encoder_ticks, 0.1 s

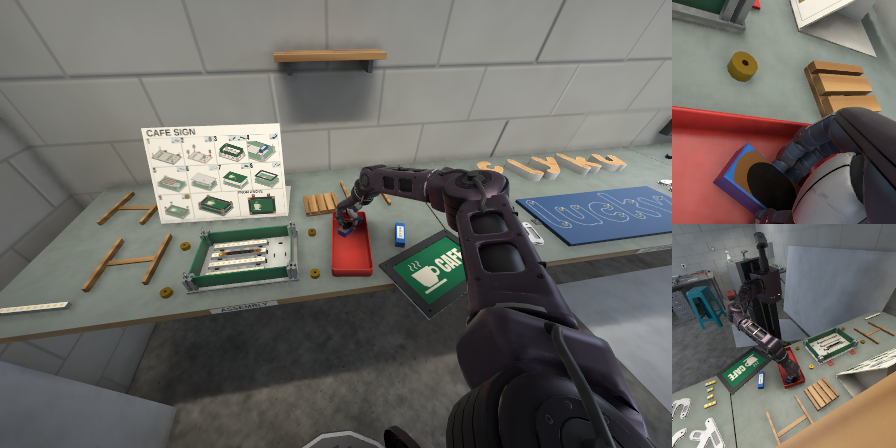R joints 91 50 -114 61 111 -44 -20, 594 -333 846, -16 -7 -98, 90 40 -17, 23, tips 13 22 104, 20 57 105, 5 57 104, -9 35 47, -18 35 43. Torso joints 621. Base. Head -28 42. Camera 126 -42 1349, 66 -34 -67, -47 -89 0
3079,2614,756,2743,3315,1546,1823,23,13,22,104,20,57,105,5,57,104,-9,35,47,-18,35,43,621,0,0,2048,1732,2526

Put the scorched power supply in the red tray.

3076,2613,756,2743,3314,1549,1823,9,13,25,103,20,55,104,5,56,104,-9,35,47,-18,35,42,621,0,0,2048,1733,2526
